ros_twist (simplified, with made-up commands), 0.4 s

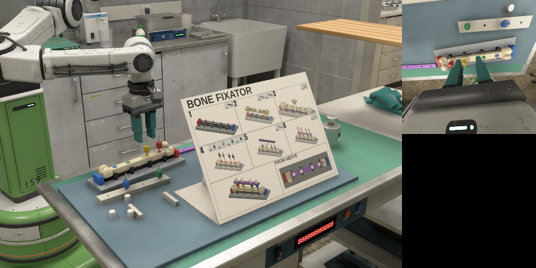R 702 -8 133, -1 2 -100, -8 -100 -2, 32. Base. Camera 1583 -734 599, -63 68 -38, 73 68 0

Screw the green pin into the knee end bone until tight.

twist: {linear: {x: 0.069, y: -0.010, z: -0.041}, angular: {x: 0.09, y: -0.05, z: 1.79}}
gripper: {position: 0.032}
cmd_vel: {linear: {x: 0.000, y: 0.000}, angular: {z: 0.000}}
